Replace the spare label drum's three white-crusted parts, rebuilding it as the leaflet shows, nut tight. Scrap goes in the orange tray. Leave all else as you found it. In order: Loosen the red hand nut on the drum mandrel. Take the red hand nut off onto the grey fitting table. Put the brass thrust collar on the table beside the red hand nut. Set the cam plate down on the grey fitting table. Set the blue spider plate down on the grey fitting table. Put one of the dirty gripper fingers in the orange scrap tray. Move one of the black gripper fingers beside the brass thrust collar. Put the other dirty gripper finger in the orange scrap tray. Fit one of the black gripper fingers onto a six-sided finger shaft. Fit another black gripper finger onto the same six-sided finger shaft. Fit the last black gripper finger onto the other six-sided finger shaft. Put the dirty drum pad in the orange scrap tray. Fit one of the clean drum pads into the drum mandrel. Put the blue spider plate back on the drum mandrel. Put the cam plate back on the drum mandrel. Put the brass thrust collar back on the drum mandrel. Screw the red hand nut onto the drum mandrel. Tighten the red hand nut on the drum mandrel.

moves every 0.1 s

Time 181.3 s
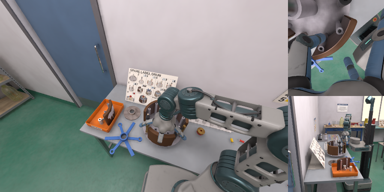C546 R524636315500600500469500405088t500444664i613500647m500551664r387500647e578551272

Rt500454495i477500513m500548496r523500514
Rt500471493i485500507m500533493
hold
Rm500507498r503500501
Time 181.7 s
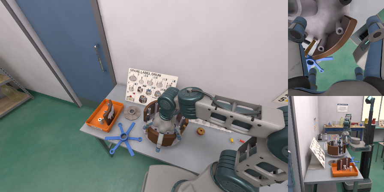C546 R524636315500600500469500405161t500407658i594500657m500592658r405500658e578551272

hold
R500495500t500512500i488500500m500488500r513500500
R500486500i488500500m500488500
R500476500t500511500i489500500m500489500
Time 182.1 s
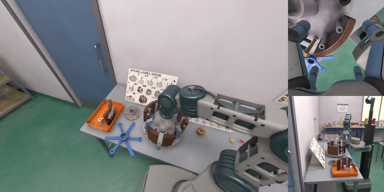C546 R524632315500600500469500405146t500418658i583500658m500583658r417500658e579551271

R500468500t500511499i489500499m500490499r510500499
R498468500500499500500t500511500i489500500m500490500r510500500
R496475501t500511500i489500500m500490500r511500500
R487484503500498499500t500512500i488500500m500489500r511500500
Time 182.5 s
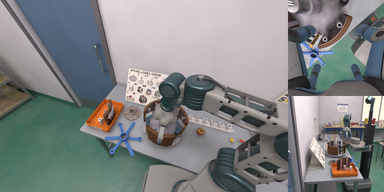C546 R523621315500600500469500405125t500429658i573500658m500573658r427500658e581551271

R473491506500497499500t500512500i488500500m500489500r511500500
R460499510500497500500t500512500i488500500m500489500r511500500
R452506512500496500500t500512500i488500500m500489500r511500500
R448512512500496500500t500512500i488500500m500489500r511500500
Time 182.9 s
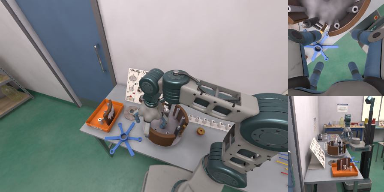C546 R508619319500600500474500403098t500444658i559500658m500561658r439500658e569552281

R447517512500497500500t500505500i488500500m500489500r512500500e456511524
R449522511501497501500t500505500i495500500m500490500r510500500
R452526510501497501500i496500500m500495500r505500500
R454531511500497501500i497500499m500498499r502500499
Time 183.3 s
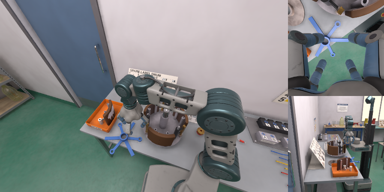C546 R484630325501600500479500402078t500452658i549500658m500549658r451500658e549557291

R457536510500497501500t500505499i491500498m500493498r507500498
R463540508501497501500t500500499i499500500m500498500r502500500
R469545507501497501500t500499500
R477549506
